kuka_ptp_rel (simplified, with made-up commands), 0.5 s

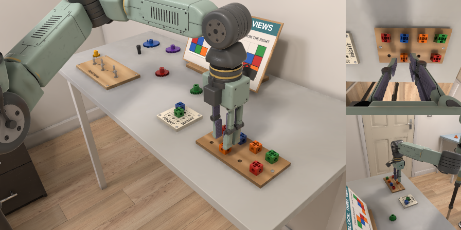R joints -46 109 87 112 71 86 -79, 666 -94 59, 0 1 -100, 23 -97 -1, 31. Torso joints 561. Camera 369 -553 475, 30 78 -55, 91 -41 -8

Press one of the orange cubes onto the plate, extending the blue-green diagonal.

PTP_REL {A1 0.63, A2 -1.04, A3 1.86, A4 0.22, A5 1.62, A6 -1.32, A7 -0.39}
